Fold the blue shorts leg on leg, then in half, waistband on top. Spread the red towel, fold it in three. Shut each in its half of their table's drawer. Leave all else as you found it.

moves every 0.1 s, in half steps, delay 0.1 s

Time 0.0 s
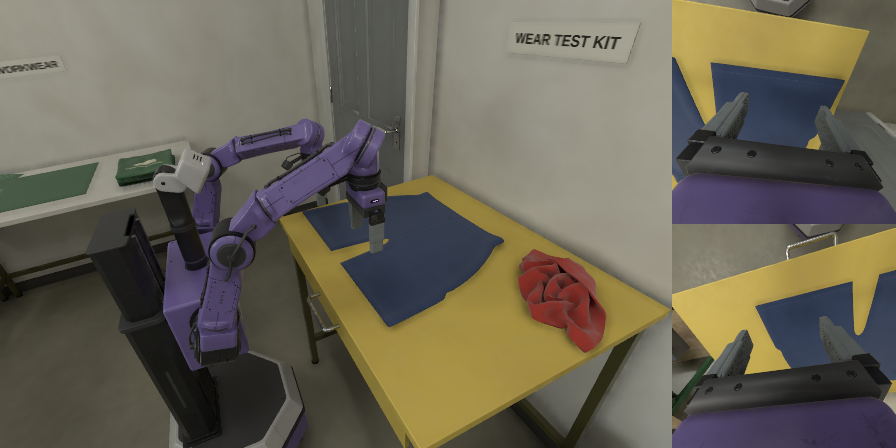C532 R506615409500600500465500594094e435605396 L471639506500600500465500594094e389603509

hold
Re501500492
Re504500476
Re509502465
Re511502459
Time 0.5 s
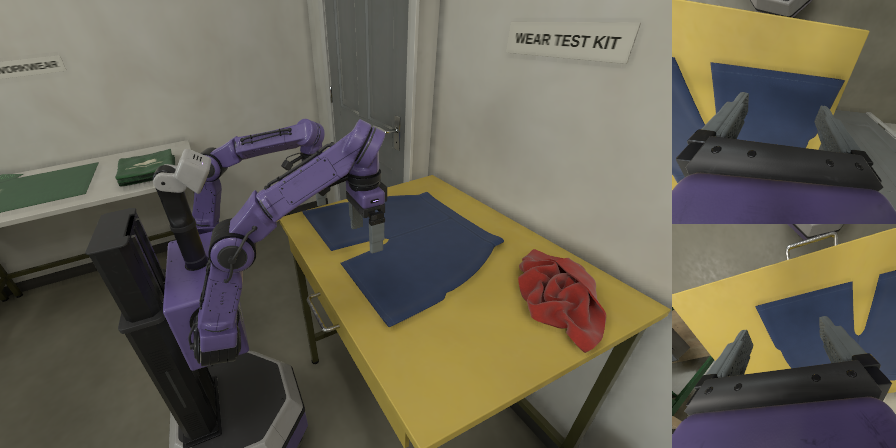C532 R506615409500600500465500594094e435605395 L471639506500600500465500594094e389603509

Re514504459
R497502500e511504456
R489516493502498499500e500504434
R481534485503494498500e503516386
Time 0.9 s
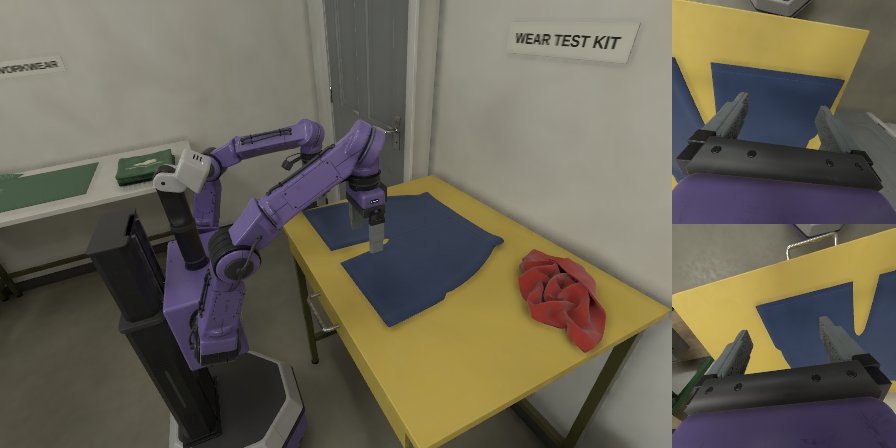C532 R505616409500600500465500594094e437605388 L471639506500600500465500594094e389603509

R466552476505490494500e512544333
R455564469506486488500e523572315
R447570465508486484500e523594325
R445572465508486484500e520604353
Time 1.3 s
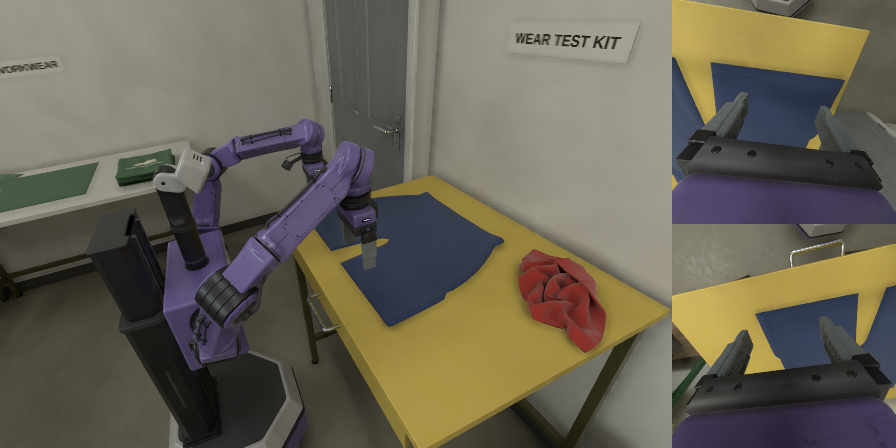C532 R500625404504600503460499592094e439611364 L471639506500600500465500594094e389603509

R444576467509486485500e515608377
R446578466507484487500e511610397
R446580466507484489500e508612413
R445580465505484491500e504616424
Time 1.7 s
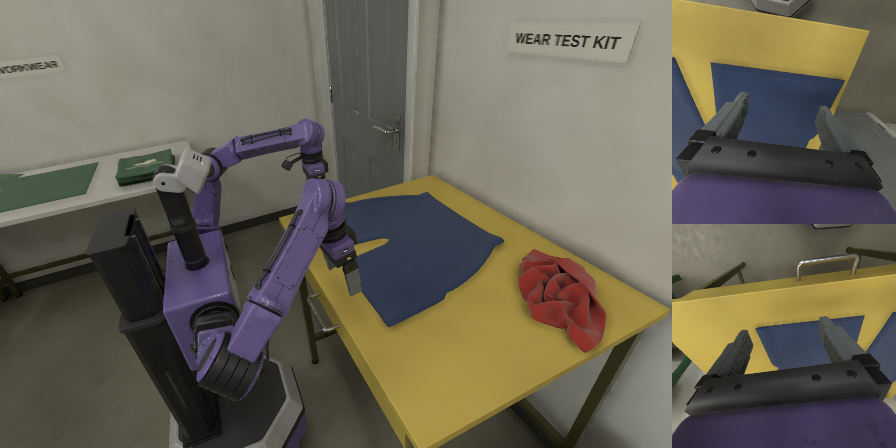C532 R490638398514599509452499588094e442629340 L471639506500600500465500594094e389603509

R445582465505484491500e504620436
R447582465505484491500e498622446
R447582465505484491500e493624455
R447580465505486491500
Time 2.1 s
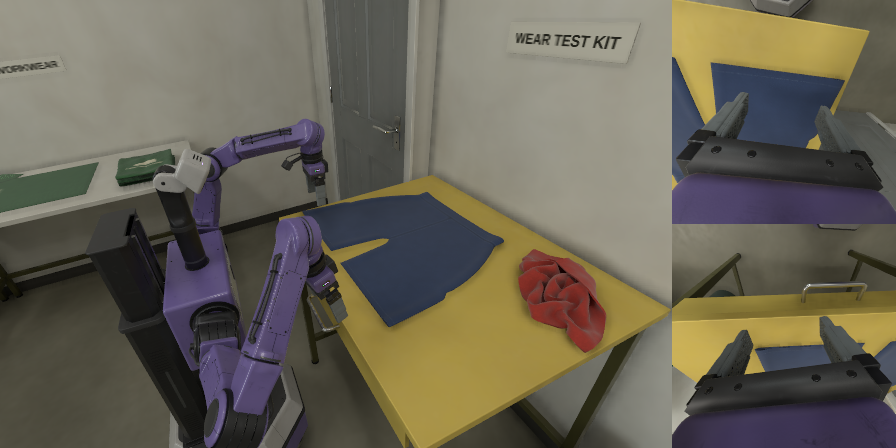C532 R481652392520597514445499583094e443650328 L471639506500600500465500594094e389603509

R445580465505486491500
R447576468505486491500
R454566473505486494500e455596482
R467550480504488495500e457570488
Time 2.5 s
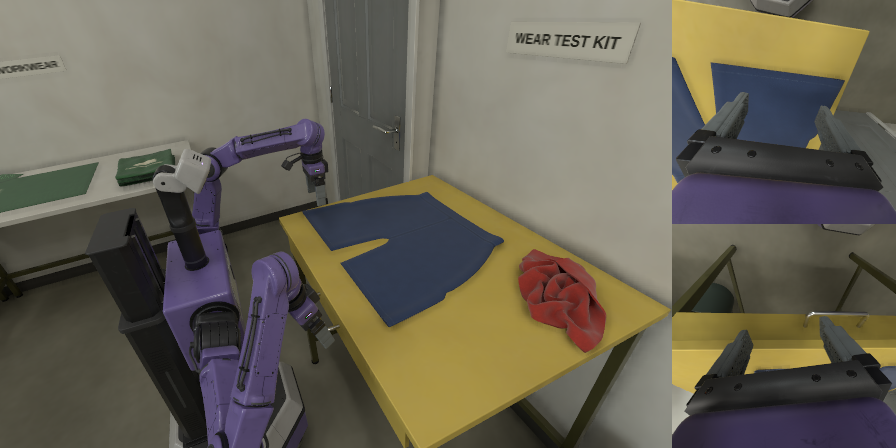C532 R472665386526594520439500579094e438672322 L471639506500600500465500594094e389603509

R479530489
hold
R497504500
hold
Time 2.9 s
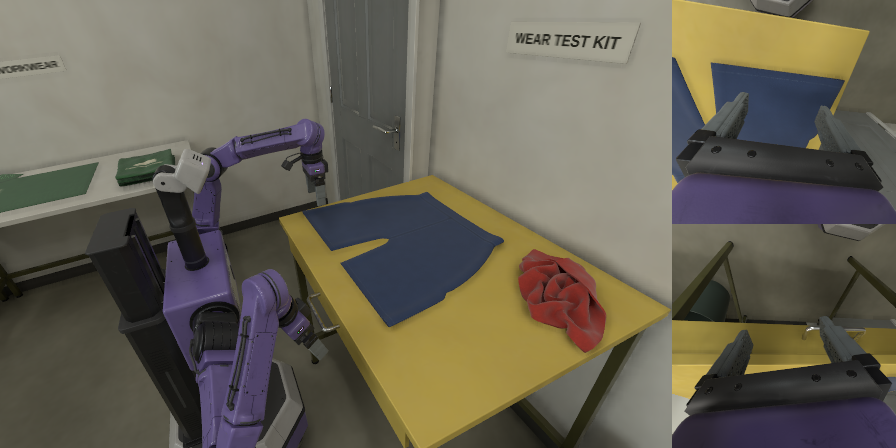C532 R468670384527594522436500576094e432681321 L471639506500600500465500594094e389603509

hold
hold
R500496500 L500496500
R500490500e500490500 L500490500e500490500
R500482500e500480500 L500482500e500480500
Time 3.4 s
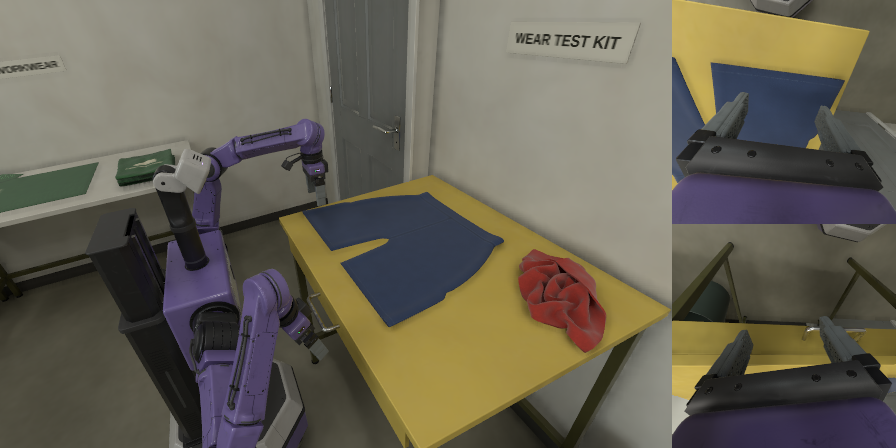C532 R468670384526594522435500576094e432681320 L471639506500600500465500594094e389603509

R500474500e500472500 L500472500e500470500
R498466501e500466500 L498466501e500464500
R498458501e500458500 L498458501e500458500
R500450500e500450500 L500450500e500452500
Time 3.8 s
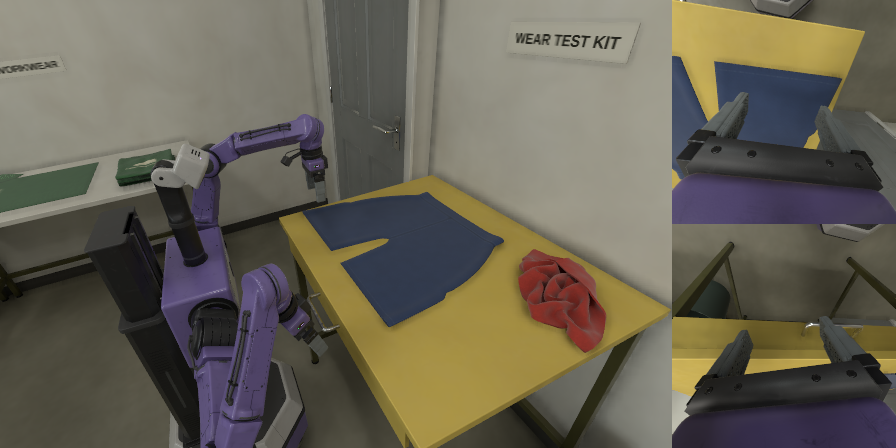C532 R469666384526594522435500576094e432677320 L471635506500600500465500594094e389599509

R500442500e500442500 L500442500e502448499
R500436500e503436500 L500436500e503448500
R500438500e503438500 L500438500e503448500
R500440500e503442500 L500440500e503448500
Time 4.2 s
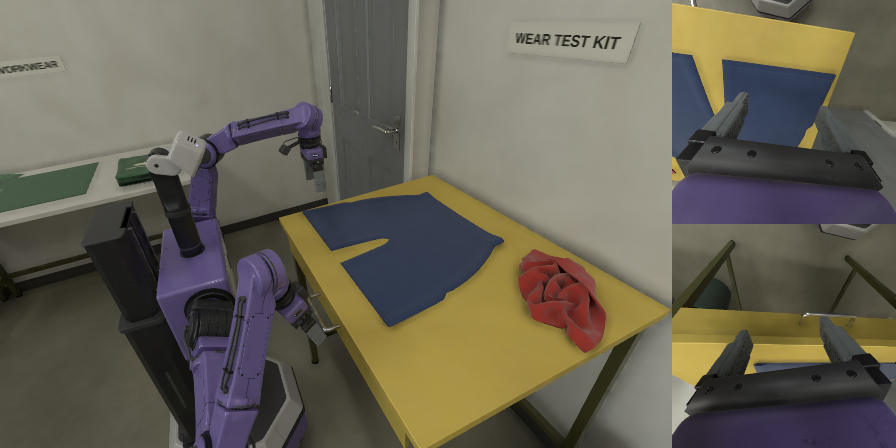C532 R468656384526594522435500576094e432667320 L471625506500600500465500594094e389591509

R500446500e500446500 L500446500e500448500
R500448500e500448500 L500448500e500448500
R500448500e500448500 L500450500e500448500
R500450500e500450500 L500450500e500448500
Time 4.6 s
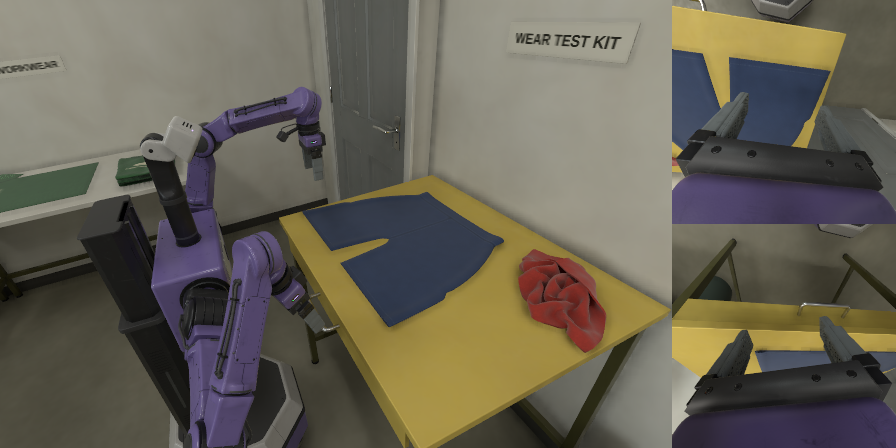C532 R469647384526594522435500576094e433658320 L471615506500600500465500594094e390582509

R500448500e500450500 L500450500e500448500
R498450501e500450500 L500450500e500448500
R500448500e500448500 L500448500e500448500
R500448500e500448500 L498448501e500448500
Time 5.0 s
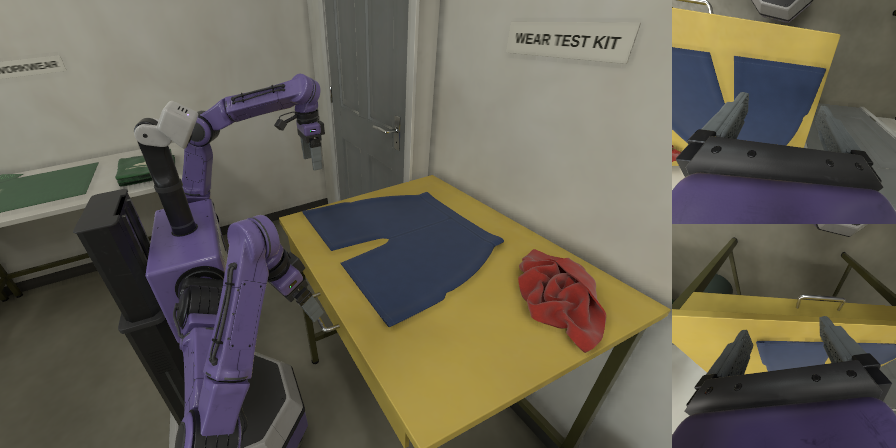C532 R469639384526594522435500576094e433649321 L471608506500600500465500594094e390573509

R500450500e500450500 L498448501e500448500
R500450500e500450500 L498450501e500448500
R498448501e500448500 L500446500e500448500
R500446500e500446500 L500448500e500448500
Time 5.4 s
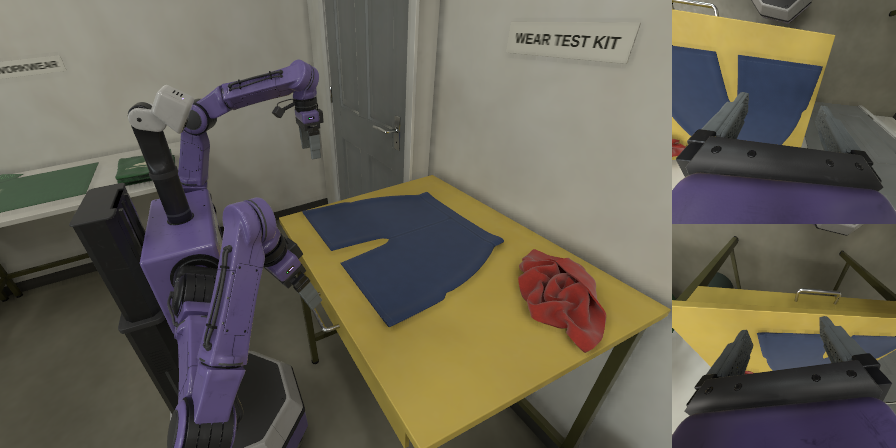C532 R469629384526594522435500576094e433640321 L471598506500600500465500594094e389564509

R500446500e500448500 L500448500e500448500
R499448498e500450500 L500450500e500448500
R500450500e500450500 L500448500e500448500
R498450501e497450500 L500448500e500448500
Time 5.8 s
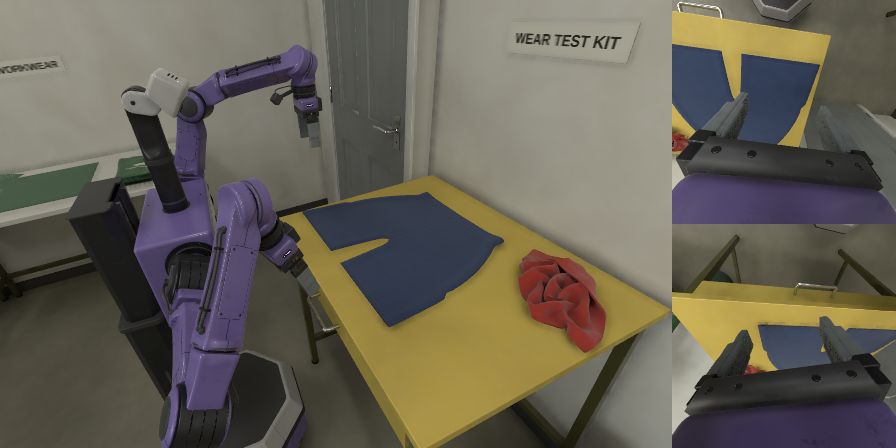C532 R469620384526594522435500576094e433631321 L471589506500600500465500594094e389555509

R498446501e500446500 L500446500e500448500
R500446500e500446500 L500448500e500448500
R500448500e500448500 L500448500e500448500
R500448500e500448500 L500448500e500448500
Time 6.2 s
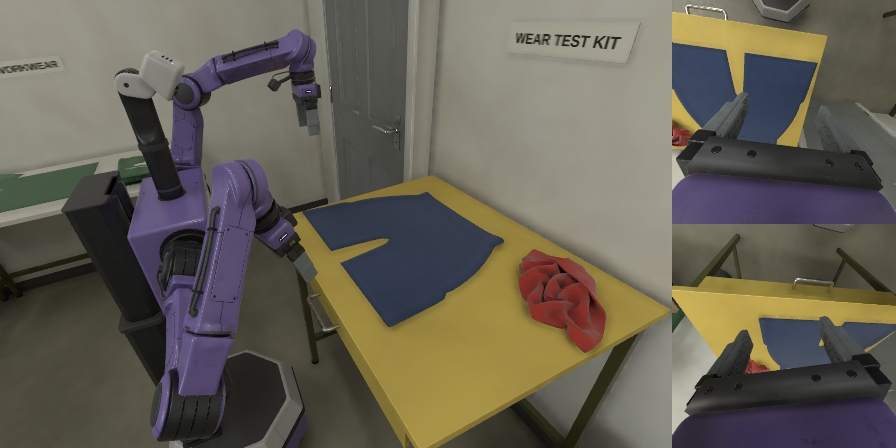C532 R468611384526594522435500576094e433622320 L471580506500600500465500594094e390546509

R500450500e500450500 L500448500e500448500
R500446500e500448500 L500448500e500448500
R500450500e500450500 L498450501e500448500
R500448500e500448500 L498448501e500448500
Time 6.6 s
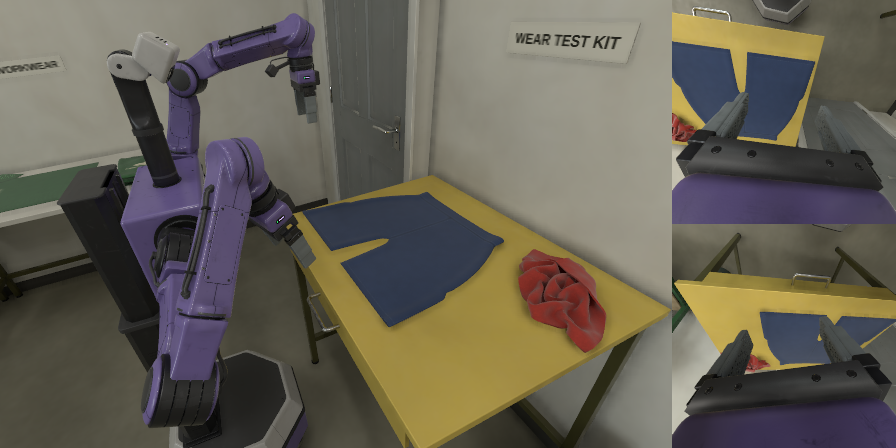C532 R468603384526594522435500576094e433613320 L471572506500600500465500594094e390537509

R500448500e500448500 L498448501e500448500
R500448500e500448500 L500448500e500448500
R498450501e500450500 L500450500e500448500
R498450501e500448500 L500450500e500448500
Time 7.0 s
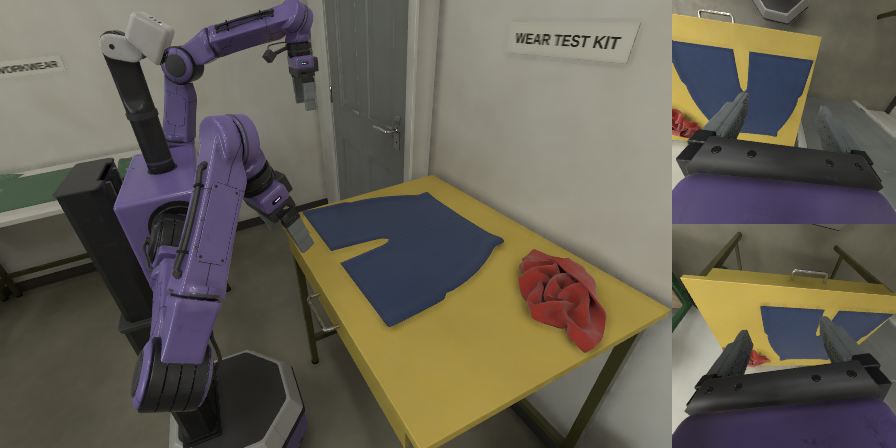C532 R469593384526594522435500576094e433604320 L471562506500600500465500594094e389529509

R500448500e500448500 L500448500e500448500
R500446500e500446500 L500446500e500448500
R500446500e500448500 L500446500e500448500
R500448500e500448500 L500448500e500448500
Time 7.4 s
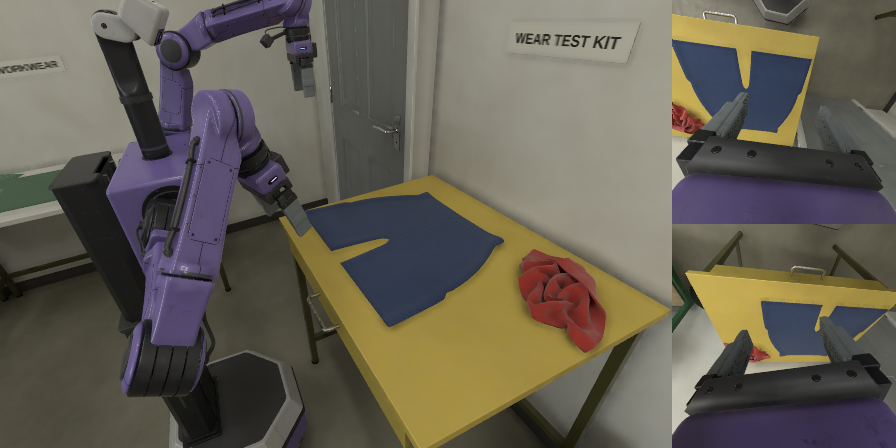C532 R468585384526594522435500576094e433596320 L471553506500600500465500594094e389520509

R500448500e500448500 L500448500e500448500
R500452500e500452500 L500452500e500448500
R500456500e497456500 L500458500e497448500
R500464500e496464501 L498466501e496450501
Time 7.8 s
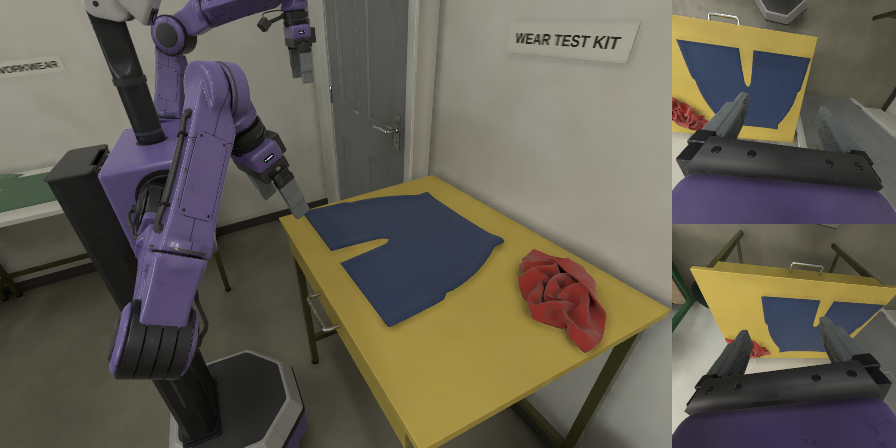C532 R469576384526594522435500576094e433587320 L471545506500600500465500594094e390511509

R500472500e497472500 L500472503e497462500
R500482500e498482501 L498480501e498476501
R498490501
hold
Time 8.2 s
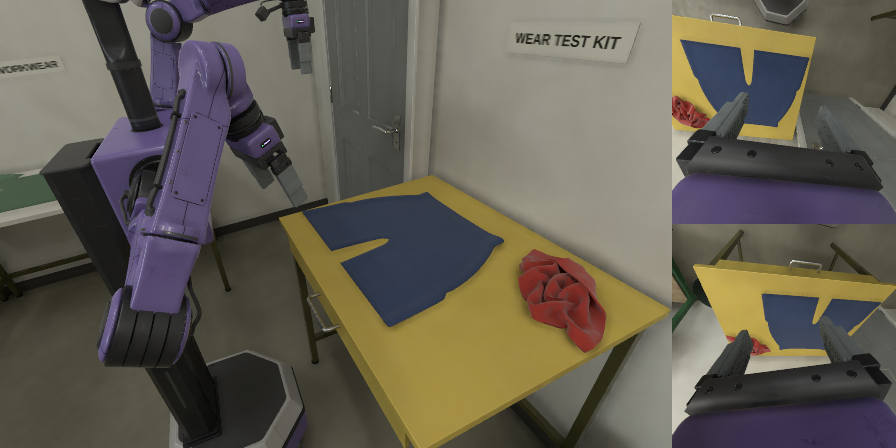C532 R468571384526594522435500576094e432581321 L471540506500600500465500594094e389504509

hold
L500498500
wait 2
R515504506 L500518490
R530512512500502500494e506494501 L498538481500498500494
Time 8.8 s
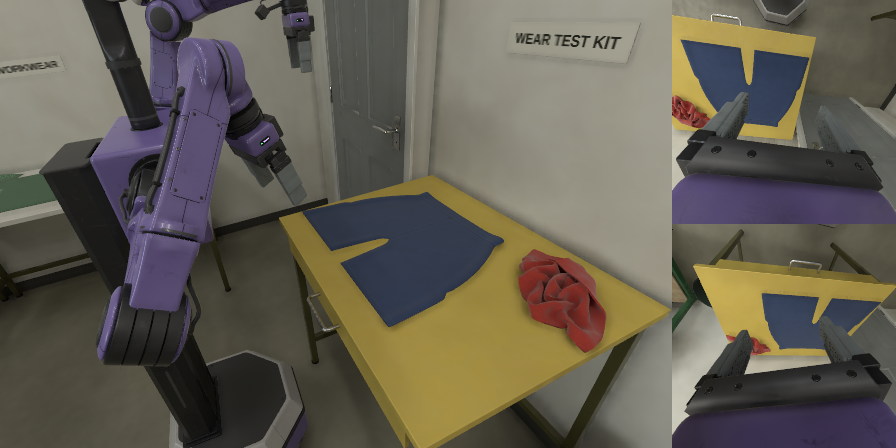C532 R468570384526594522435500576094e432581320 L471539506500600500465500594094e389503509

R552524525502504499500e508490501 L497568464500496500500e486496505
R567532534503504498497e510484503 L495586451500494500497e487496515
R576538542503504498500 L492600441500492500500e491498517
R578540548502504496496 L491602439500492500496e498500517
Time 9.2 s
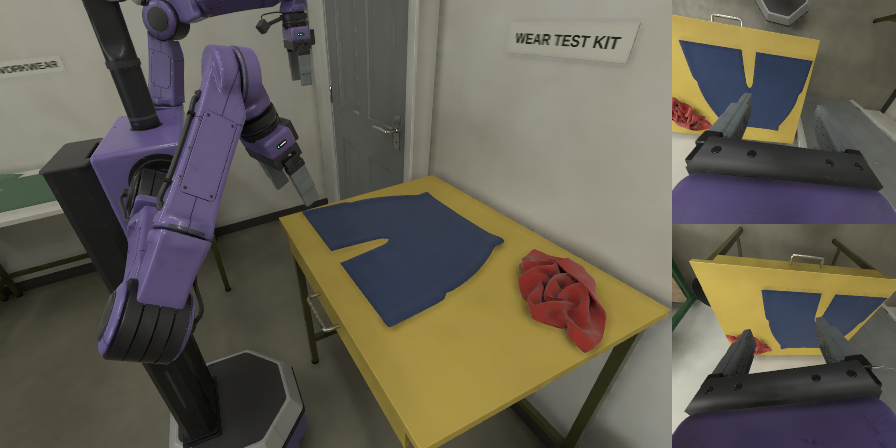C532 R475573387527594522437500577085e434579321 L470548501500600500463500593085e387503509

R575542551504504495500 L488602436500492500500e508506527
R571544556504504495496 L487600434500492500496e519510538
R568546558504504495500 L484598431499492498500e530516542
R566548562504506495497 L484598431499492498496e539520541
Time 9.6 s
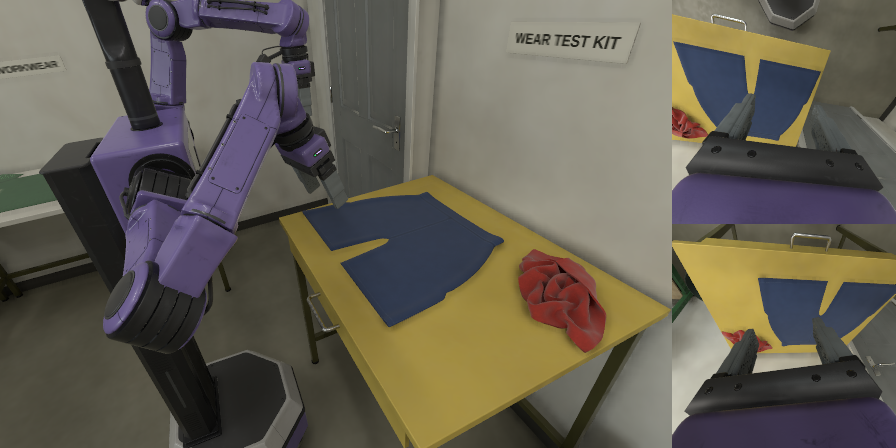C532 R488581396529593522439500579077e438574322 L468566490500600501459499591077e388504513

R565550564 L485596428497494500500e546522533
R563552565504504495496 L484594427497494500496e546520507
R560552567504504495500 L482592425500494500500e541514481
R558554571505504496495 L481592421500492500496
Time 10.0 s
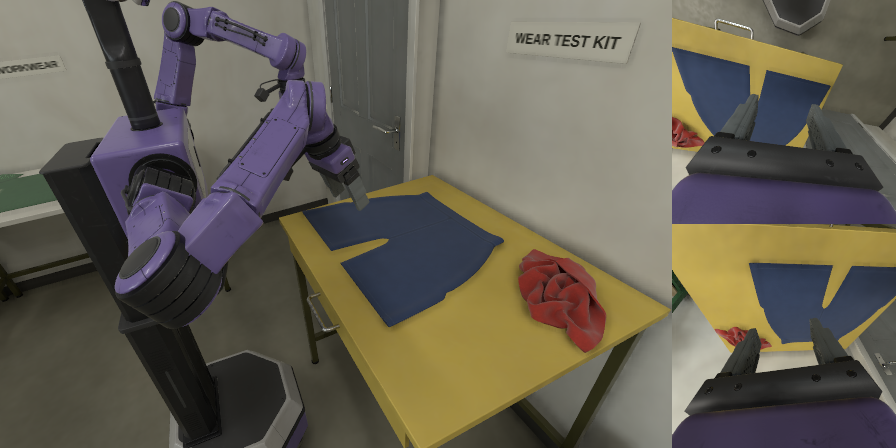C532 R500589407531592522441500581070e444566325 L466583478500600500455500589069e396507518

R553554578505504496500 L479590420
R549556586505502496496 L479588420499494498496
R542556596504502495500 L478584423
R534554603504502495497e566460572 L479580425499496498497e533518441
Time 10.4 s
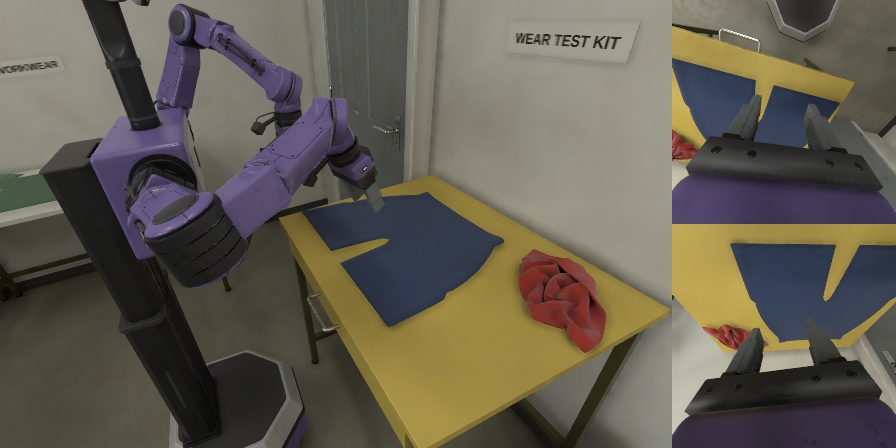C532 R509598419533592523443500582061e453557333 L462599464500600501452499588061e402509510

R526552609e567468582 L479574428498496501500e540524454
R520550611505500496497 L478570429498496501497e543528461
R516550615505500496500 L479564430500496500500e544532468
R512548610 L478558436499496498500e546536477
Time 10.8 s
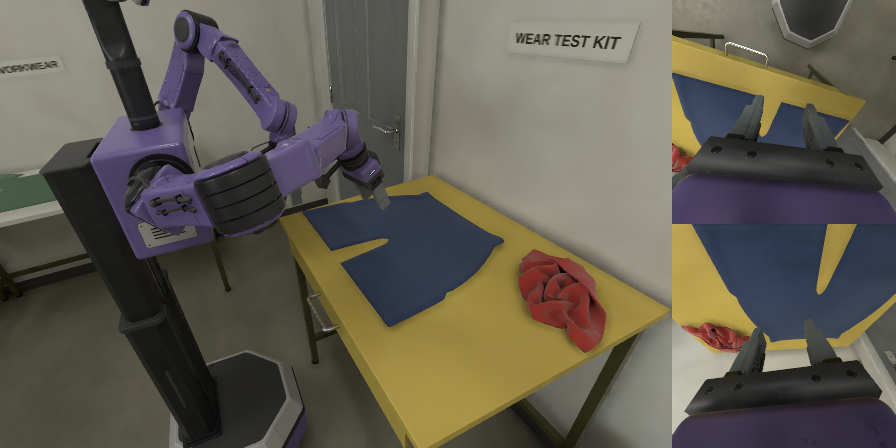C532 R515608437535591523444501583055e465550347 L459612451499600500450499586055e408512501

R506534579 L486540455e549538508
L492520476e549540538
Le551544559
Le550550565
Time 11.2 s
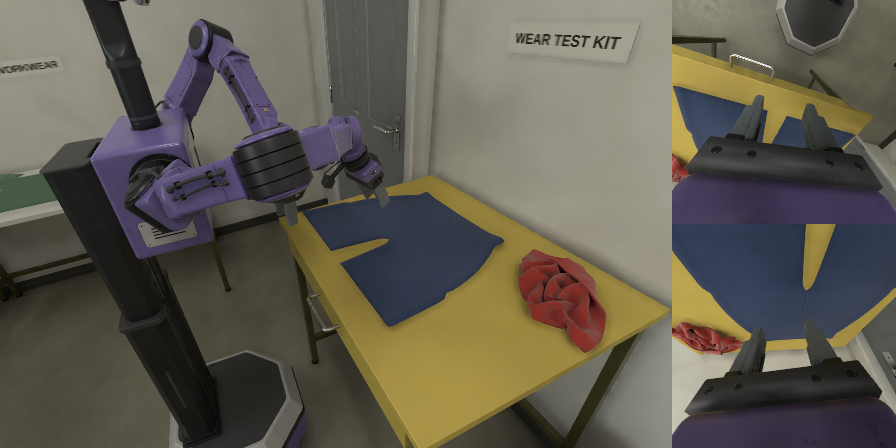C532 R516614451536590524444500583055e472548360 L456620443500600500448500585055e416519500

Le549556563
R502502509502500499497 L499504496500500500497e546560550
R505516542 L494520479e542556518
R505532578502502499495 L487536457500498500495e535548483
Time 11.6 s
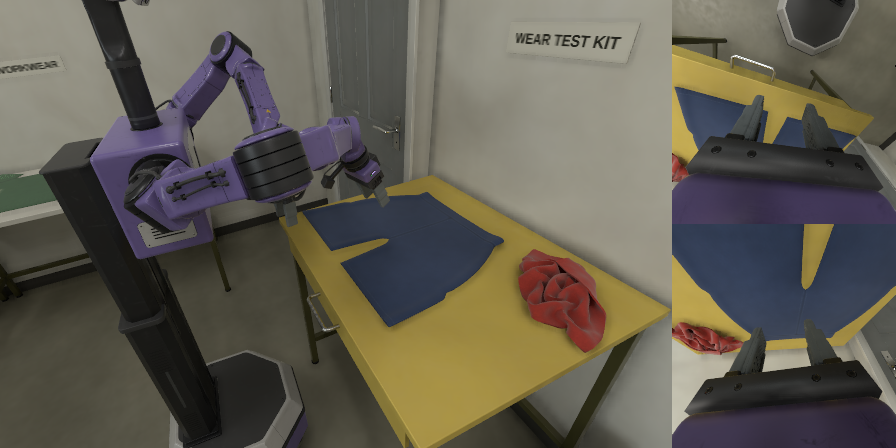C532 R516614452536590525444500583053e472548360 L456620442500600500448500585054e425528511

R505544605 L480548442e526536452
R504546613 L478552439500496500497e519528440
R501546616502500496500 L477550437e514524436
R499542607 L477546442e514528443
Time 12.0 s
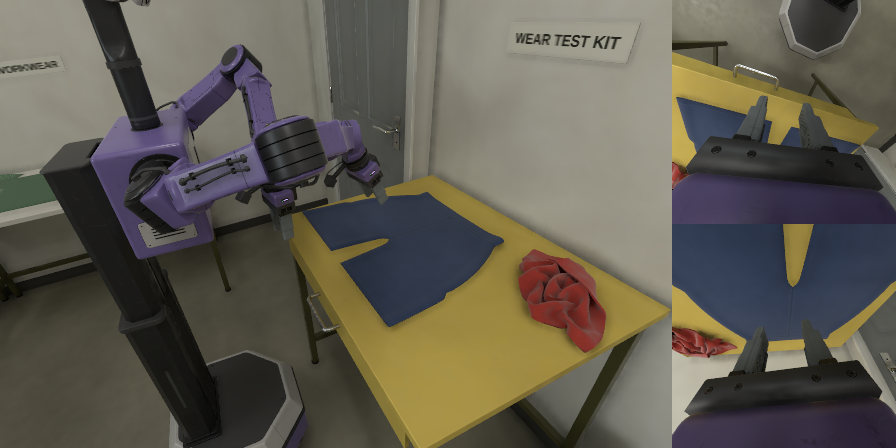C532 R517620464537590525444500583048e477548375 L454626435500600500447500585046e430535505

R496530574 L484530459499498498500e518536474
R499514538502500499503 Le524544504
L499504496e526552528
R501500507502500499492 L500502497500500500503e528558529
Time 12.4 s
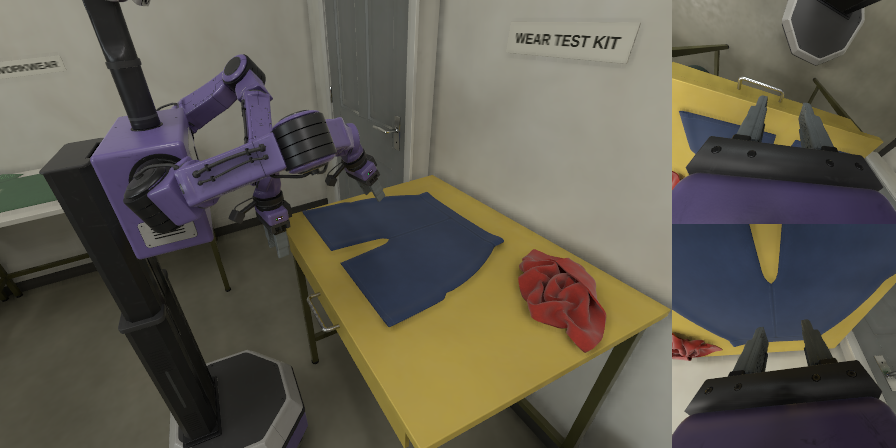C532 R518626481538589525444500583052e480551389 L450633426500600500446500584046e433541499

R499514534 L495516481e523560507
R500528568502500499495 L488528461500498500493e517552476
R498534582 L483534455
R499528574 L485528461
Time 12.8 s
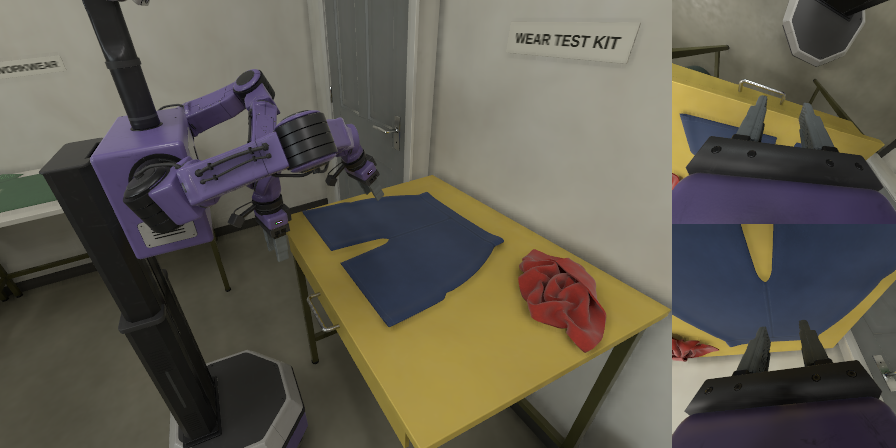C532 R518628485538589526444500583042e480552394 L450635423500600500445500584042e437550501

R498516547 L490518475
R498508524
hold
hold
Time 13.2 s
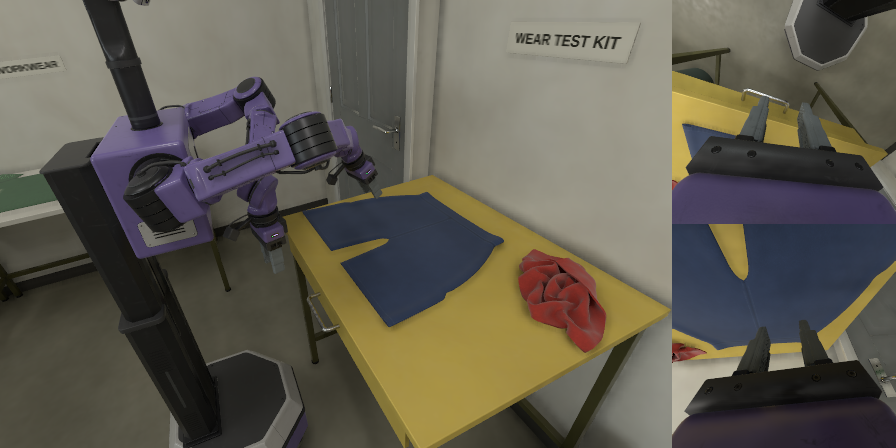C532 R518632495539589526444500583042e480555404 L448639418500600500445500583042e437553495

hold
hold
Le507524509
Le513546520
Le517568525
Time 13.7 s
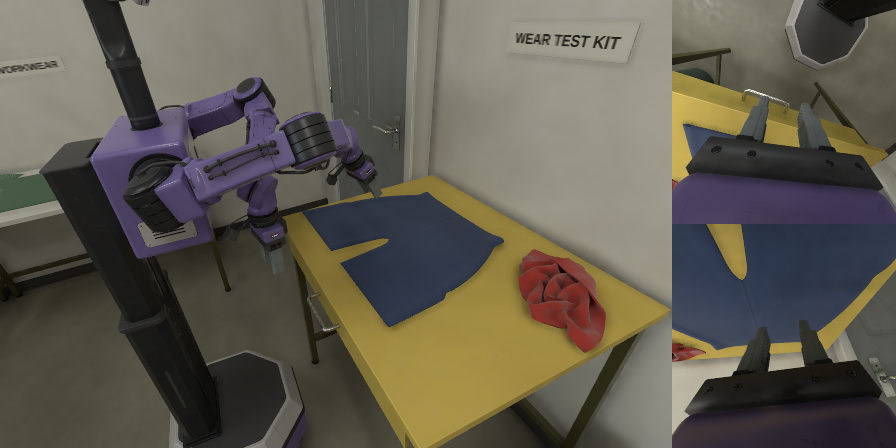C532 R518632495539588526444500583042e480555404 L448639418500600500445500584042e438554496

Le514572525
R500500500 Le510570520
hold
hold
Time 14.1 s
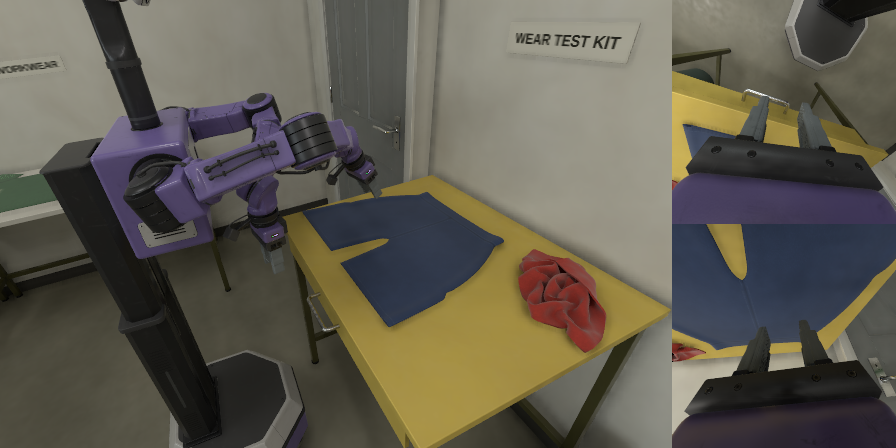C532 R518632496539588526444500583042e480555404 L448639418500600500445500584042e440566500

hold
hold
hold
B501500497
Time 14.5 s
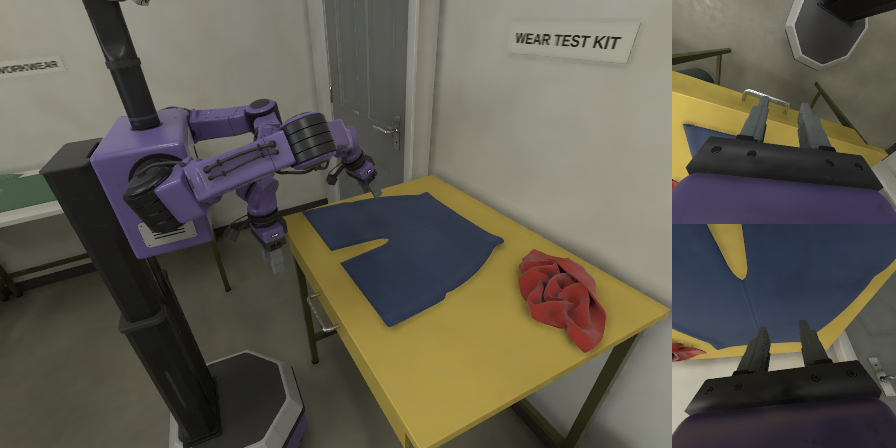C532 R518632495539588526444500583042e480555404 L448639418500600500445500583042e440568500

B503500490
B507500478
B510500467
R505500496 B513499456
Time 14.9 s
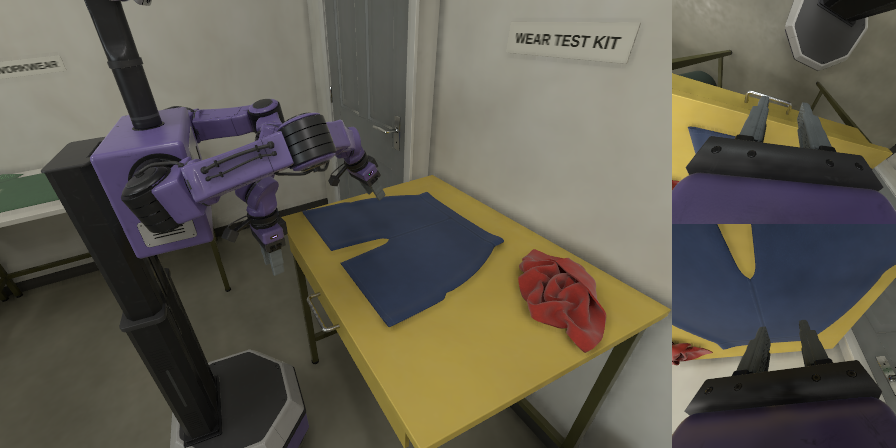C532 R521632490540588524448500585042e480555401 L448639416500600500448500586042e443568499

B516499447
R502500496500502500500 L500500497 B519499438
B522499432
L499500498 B523498425
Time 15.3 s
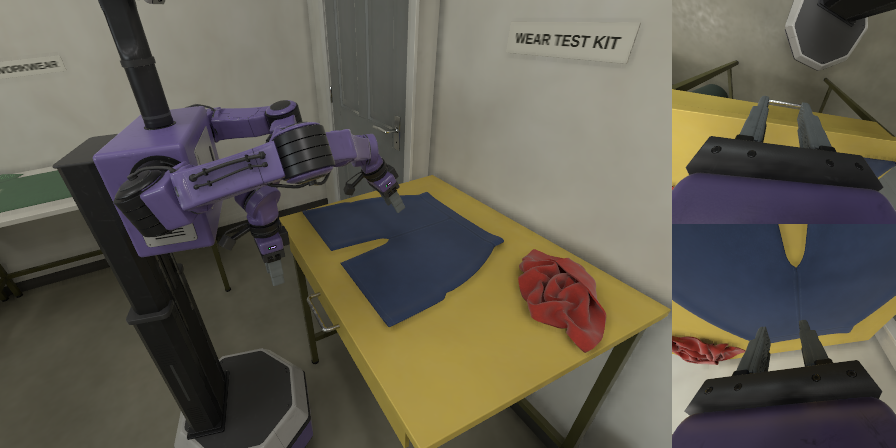C532 R532632472543588519460500591042e479555388 L450639408500600500460500592042e457568490

R500500497 B525498421
B526498418
B526498417
B526498416
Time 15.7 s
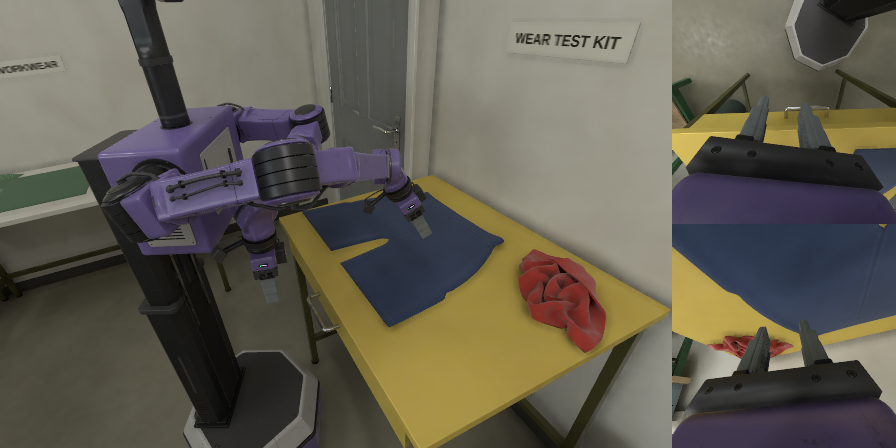C532 R546632433546588507485500599042e474555368 L450639392500600500484500599042e475568472

B526498418
B525498421
B523498424
B521498431
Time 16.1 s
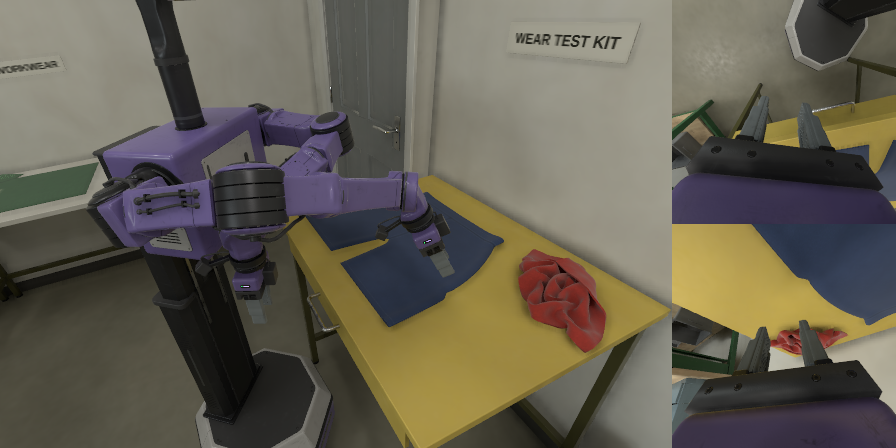C532 R549632395546589496508500600042e464555349 L447639378500600500508500600042e490568450

B519499438
B517499447
R501498504 B514499456
B511499466
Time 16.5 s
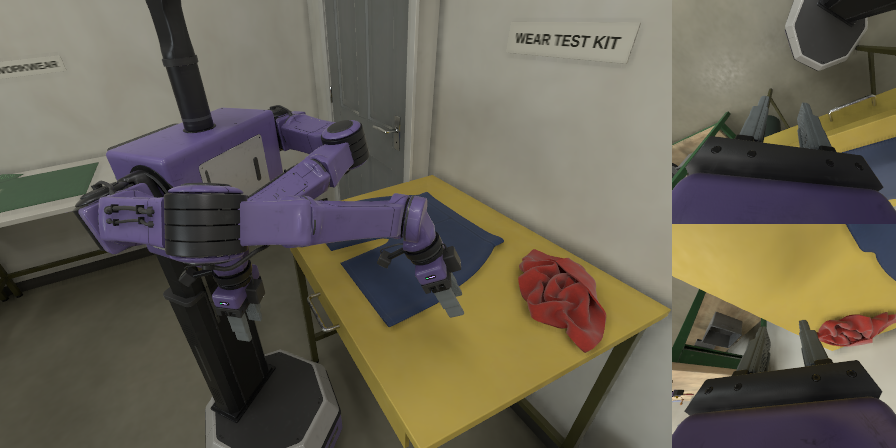C532 R547632370545588489523500597042e454555336 L442639369500600500523500597042e497568430

R501500504 L501500502 B507499476
B504499487
R499498506 B502499500
R501498504 B505500513
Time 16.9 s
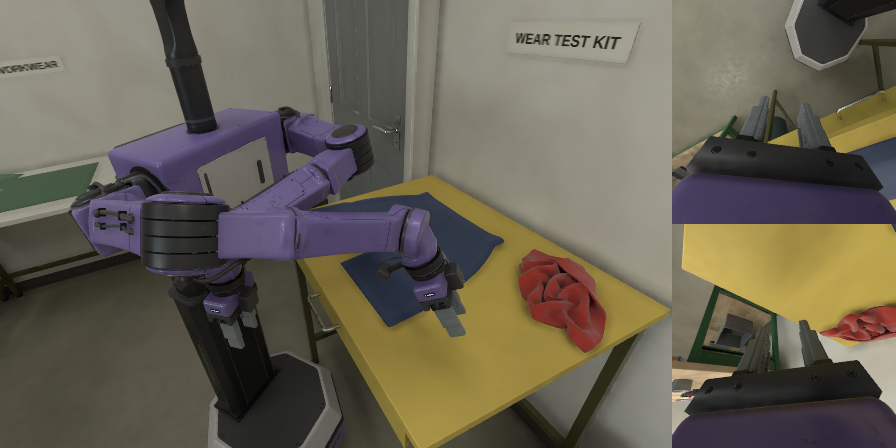C532 R544632359544588486531500595042e449555331 L440639365500600500530500595042e499568422

B510500527
R506502501500498500500 L506500501 B516500540
R506504501 B521500552
L506500501500498500500 B525501563
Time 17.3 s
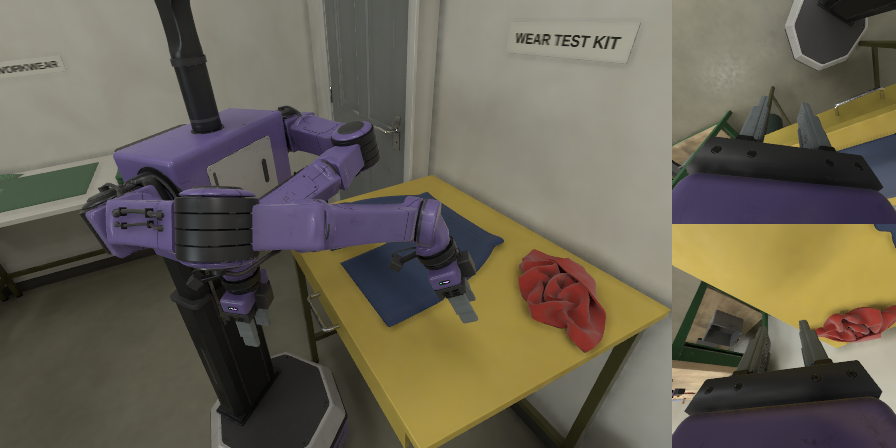C532 R554632368546588490522500597042e459555332 L450639365500600500523500597042e503568426

R502500503 B528501573
R502500506 B531502579
B533502583
B533503585
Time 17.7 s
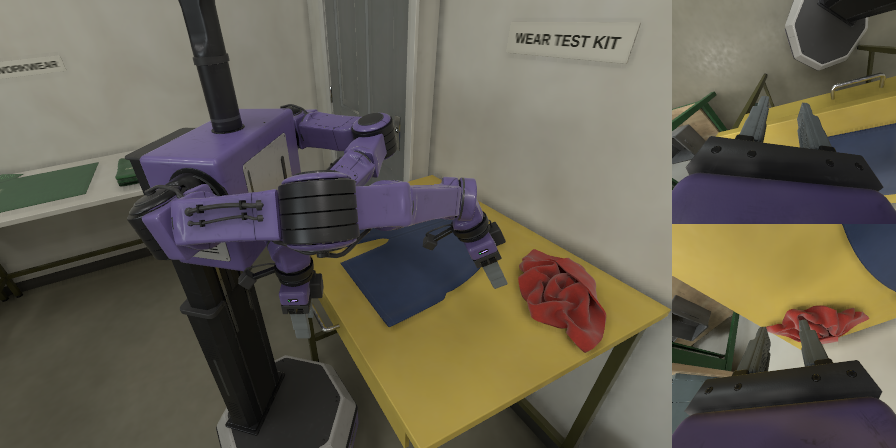C532 R576632392547588499502500600042e488555338 L474639369501600500502500600042e514568438

L503500500 B533503584
Le502508503 B532503580
B530502573
B526502566
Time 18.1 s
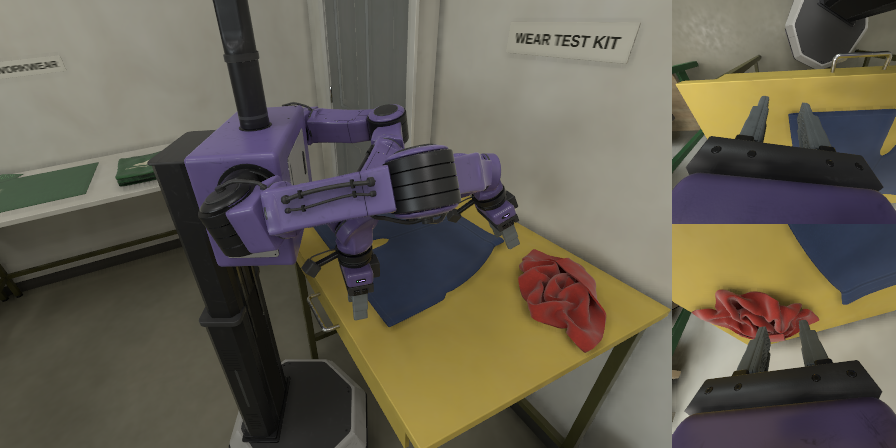C532 R594632426546588510480500598042e521555353 L501639380500600500480500598042e524568456

L497500500500500500500 B522502556
B517501544
R498498497 B512501529
B507501516
